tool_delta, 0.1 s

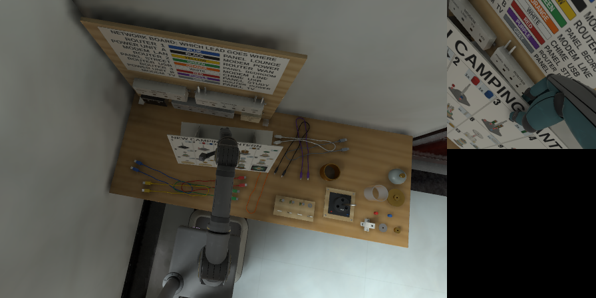R 12 945 207, -1 99 -12, 7 12 99, 0, tips 13 32 103, 18 41 104, 3 41 102. Base. Camera 1356, 1 98 19, 100 -1 0

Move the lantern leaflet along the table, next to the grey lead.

R500499499500500500500t504532481i498480488m501489493 B500459500
